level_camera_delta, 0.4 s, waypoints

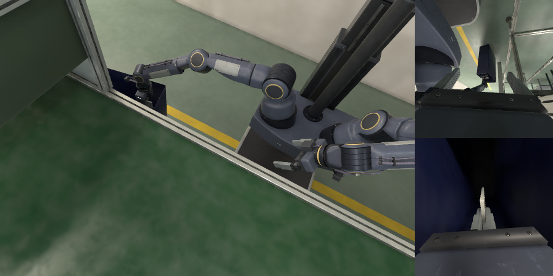R -214 1095 846, 0 100 0, 27 0 96, 6. L 361 708 373, -45 79 42, -68 0 -73, 110. Camera 1503, 10 86 50, 99 -12 0

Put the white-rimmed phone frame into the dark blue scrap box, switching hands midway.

R501560500500500500494 L500561500
